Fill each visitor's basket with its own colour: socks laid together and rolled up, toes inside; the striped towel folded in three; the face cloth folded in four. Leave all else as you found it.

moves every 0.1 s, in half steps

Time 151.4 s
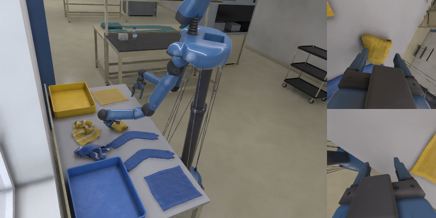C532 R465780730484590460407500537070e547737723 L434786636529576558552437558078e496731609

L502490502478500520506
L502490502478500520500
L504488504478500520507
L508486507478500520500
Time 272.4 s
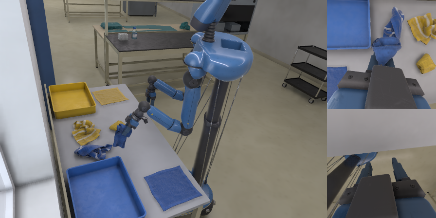C532 R498768687500600500450500586060e573735675 L457747557447583484471500596020e559735569

L488486441513468509500
L488490443513468511500
L488494443513468511500
L486494443515470511500
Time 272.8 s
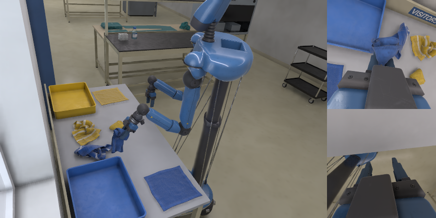C532 R498768687500600500450500586060e573735675 L455745546446582481452489587020e556735569

L486496443515472513500
L486498443515472513500
L484496443517470513500
L484496441517470513500
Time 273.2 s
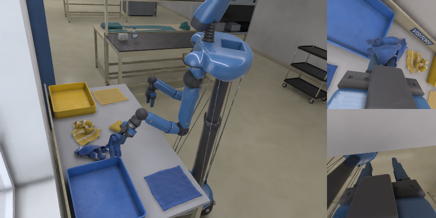C532 R498768687500600500450500586060e573735675 L452744533443579478436474573020e552735568

L484496441517472513500
L484498441517472513500
L482498441515472513500
L482498443515472513500
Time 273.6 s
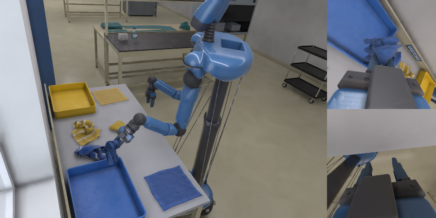C532 R498768687500600500450500586060e573735675 L447744519439576475425457551020e547735565

L484496445517470513500
L484498447517472513500
L484498451517472513500
L483498455517472513500
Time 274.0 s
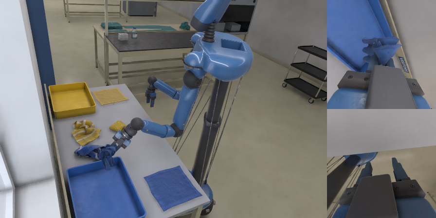C532 R498768687500600500450500586060e573735675 L444744507438573472422444527020e543734561

L483498459519472513500
L483500463519474515500
L482504467519476515500
L482506467521476516500
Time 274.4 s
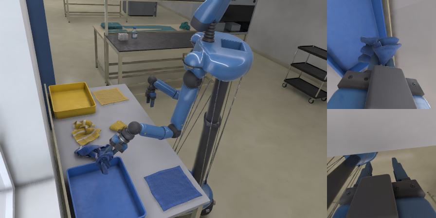C532 R498768687500600500450500586060e573735675 L440744498436570470426433503020e539733558

L482508469521474516500
L484510471521474514500
L486510473519476513500
L487508481515482513500
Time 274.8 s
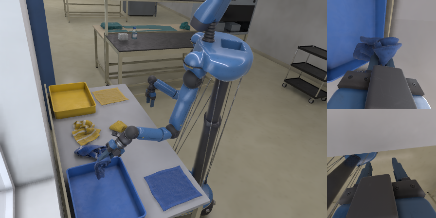C532 R498768687500600500450500586060e573735675 L436746492434568468435427479020e536732555

L491506489511488509500
L496502494506494504500
hold
hold
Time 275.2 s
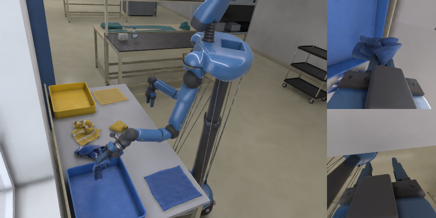C532 R498768687500600500450500586060e573735675 L435747490433567468440426471020e535732554

hold
hold
hold
L500498502
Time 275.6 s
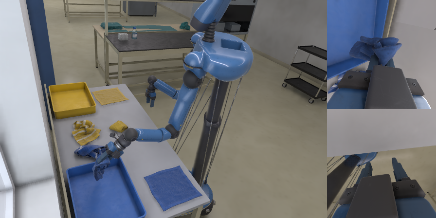C532 R498768687500600500450500586060e573735675 L435747490433567468440426471020e535732554

hold
hold
hold
hold
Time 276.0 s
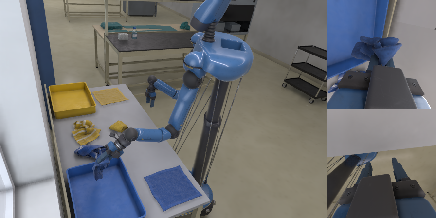C532 R498768687500600500450500586060e573735675 L435747490433567468440426472020e535732554

hold
hold
hold
hold
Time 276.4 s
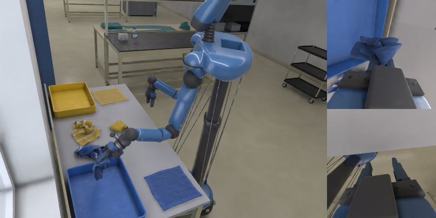C532 R498768687500600500450500586060e573735675 L435747490433567468440426472020e535732554

hold
hold
hold
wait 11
R500500500 L500500500
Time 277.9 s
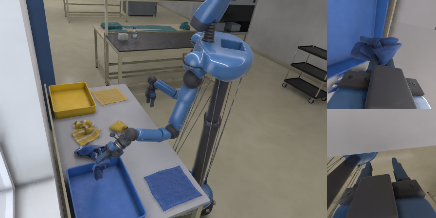C532 R498768687500600500450500586060e573735675 L435747490433567468440426472020e535732554

R500510500e500510500 L500510500e500510500
R500526500e500526500 L500526500e500526500
R500540500e502538500 L502542500502498500500e500538500
R500548500e502542500 L500548500e502542502
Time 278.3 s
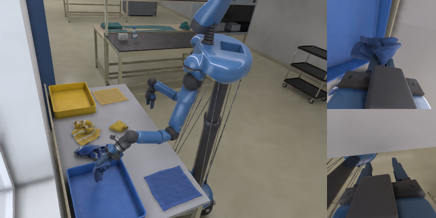C532 R498772687500600500450500586060e573740675 L435751490433567468440426471020e536737554

R500548500e502542500 L500548500e502542502
R502540500e500542500 L500540500e500542500
R502526500e496540500 L502526500e498540498
hold
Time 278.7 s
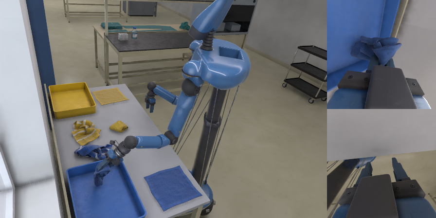C532 R498783687500600500450500586060e573749675 L435762490433567468440426471020e536746554

hold
hold
hold
hold
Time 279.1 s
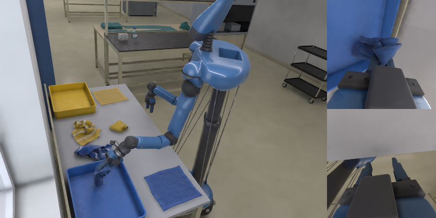C532 R498782687500600500450500586060e573749675 L435762490433567468440426471020e535746554

L498502500
L496508500
L492518499498500502500
R500500500 L486528497
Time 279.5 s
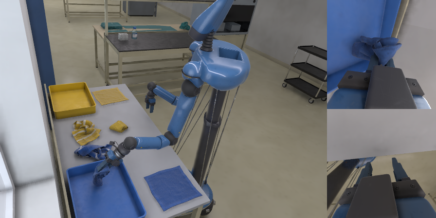C532 R498783687500600500450500586060e573749675 L434764490433566467440425471020e535746555

L482534493498500502500
L477532488498500504500
L473530488498500506500
L469528486500500506500
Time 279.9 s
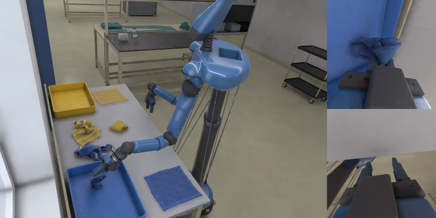C532 R498783687500600500450500586060e573749675 L429771488431564466442423473020e533746553

L469526486500500506500
L467524484498500506500
L469528484496500506500
L469528484495500508500
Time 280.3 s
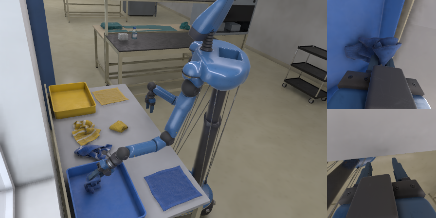C532 R498783687500600500450500586060e573749675 L422776485429561466445421474020e529744550

L469530486497498508500
L471528486497498508500
L475528488495500508500
L477524488495500510500
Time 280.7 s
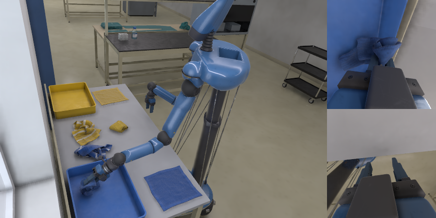C532 R498783687500600500450500586060e573749675 L415784481425555464450417476020e524741548

L481522491495500510500
L482518493495500512500
L486518495495500512500
L490514495497500508500
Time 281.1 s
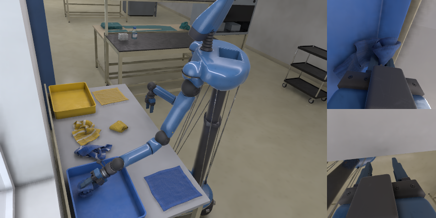C532 R498783687500600500450500586060e573749675 L411788479421548462457412479020e521740545

L494508498498500506500
hold
hold
hold
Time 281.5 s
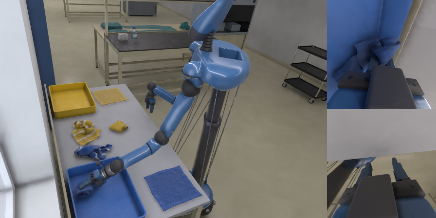C532 R498783687500600500450500586060e573749675 L410789479420545461459411481020e520739545

L502500500
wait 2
L502500502
L504502504500500502500
L508504507498500504500
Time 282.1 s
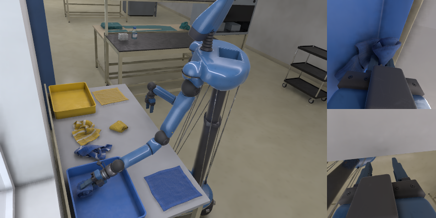C532 R498783687500600500450500586060e573749675 L411790479419545461460410481020e521739545

L511504509498500504500
L511502511498500504500
L509502511498500506500
L507504509
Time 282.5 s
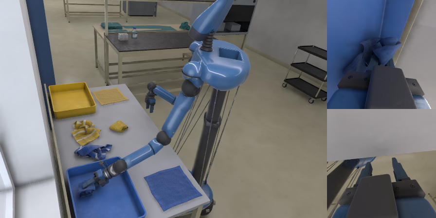C532 R498783687500600500450500586060e573749675 L413791482418541461463409482020e524741547

L506502504500500502500
L504500502500500502500
hold
hold
hold
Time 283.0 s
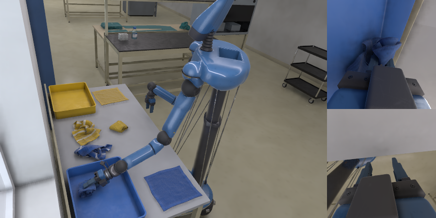C532 R498783687500600500450500586060e573749675 L414791482418541461463409482020e524742548

L502500502500500498505
L504500504502500496511
L506498506502500494500
L507498509505500492520
